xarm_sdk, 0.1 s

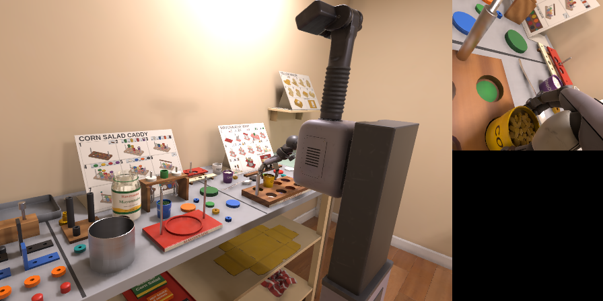R 399 -203 926, -1 0 -100, 84 55 -1, 47, tips 13 9 104, 20 68 105, 6 69 105, -9 36 47. Base. Camera -300 753 1317, 71 -67 -23, -68 -73 6
arm.set_servo_cartesian([398.8, -203.5, 925.9, -179.3, -0.2, 123.3])
arm.set_gripper_position(500)
arm.move_thumb(13.0, 8.6, 104.5)
arm.move_index(19.9, 68.4, 105.1)
arm.move_middle(5.6, 68.8, 104.9)
arm.move_ring(-8.6, 35.5, 47.2)
base.move(0.0, 0.0, 0.0)

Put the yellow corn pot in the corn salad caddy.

arm.set_servo_cartesian([398.5, -203.5, 911.6, -179.3, -0.1, 123.3])
arm.set_gripper_position(344)
arm.move_thumb(13.8, 22.8, 103.5)
arm.move_index(19.1, 61.7, 104.4)
arm.move_middle(5.6, 61.0, 103.3)
arm.move_ring(-8.6, 35.2, 47.9)
